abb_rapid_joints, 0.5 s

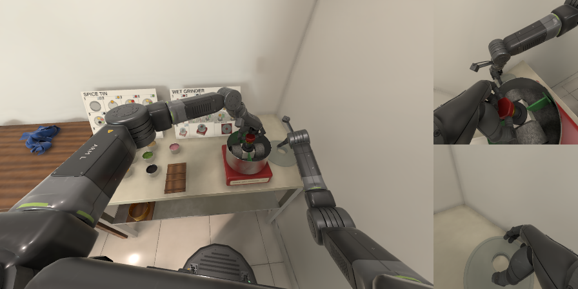R joints 37 13 -13 68 -7 -66 78, 659 -303 87, 39 24 -89, 51 -86 -1, 76, tips 15 1 125, 24 92 126, 6 92 126, -10 40 66, -22 39 60. L joints 84 10 -88 66 99 -54 -26, 536 -81 214, 1 0 -100, -24 97 0, 22, tips 17 -21 107, 17 -73 108, 6 -44 64, -10 -41 57, -21 -40 52. Torso joints 392. Base. Head 7 47. Camera 73 8 664, 68 8 -73, 12 -99 0
T_ROB_R: MoveAbsJ [36.9,13.2,-12.8,68.2,-7.4,-65.9,78.4], vmax, fine, tool0;
T_ROB_R: g_MoveTo 75.9;
T_ROB_R: Set_thumb [14.9,1.3,124.5];
T_ROB_R: Set_index [24.1,92.5,125.5];
T_ROB_R: Set_middle [6.3,91.9,125.6];
T_ROB_R: Set_ring [-10.2,39.9,65.9];
T_ROB_R: Set_little [-21.7,38.8,59.7];
T_ROB_L: MoveAbsJ [84.2,10.4,-88.1,65.9,99.1,-53.9,-25.7], vmax, fine, tool0;
T_ROB_L: g_MoveTo 22.1;
T_ROB_L: Set_thumb [17.1,-21.0,106.9];
T_ROB_L: Set_index [16.6,-72.5,107.5];
T_ROB_L: Set_middle [6.2,-43.7,64.5];
T_ROB_L: Set_ring [-9.6,-40.8,57.4];
T_ROB_L: Set_little [-21.1,-40.0,52.1];
Set_torso [391.9];
Set_base [0.0,0.0,0.0];
Set_head [6.9,46.9];

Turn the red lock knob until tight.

T_ROB_R: MoveAbsJ [36.9,13.2,-12.9,68.2,-7.5,-65.9,78.4], vmax, fine, tool0;
T_ROB_R: g_MoveTo 75.8;
T_ROB_R: Set_thumb [15.0,1.3,124.5];
T_ROB_R: Set_index [24.0,92.6,125.5];
T_ROB_R: Set_middle [6.3,92.1,125.6];
T_ROB_R: Set_ring [-10.3,39.9,65.9];
T_ROB_R: Set_little [-21.2,39.2,59.3];
T_ROB_L: MoveAbsJ [82.5,-4.9,-78.5,32.6,111.8,-81.1,-78.0], vmax, fine, tool0;
T_ROB_L: g_MoveTo 7.6;
T_ROB_L: Set_thumb [17.0,-29.2,104.3];
T_ROB_L: Set_index [17.9,-63.2,104.9];
T_ROB_L: Set_middle [6.2,-44.2,63.7];
T_ROB_L: Set_ring [-10.2,-42.3,56.0];
T_ROB_L: Set_little [-21.5,-41.8,50.5];
Set_base [0.0,0.1,0.0];
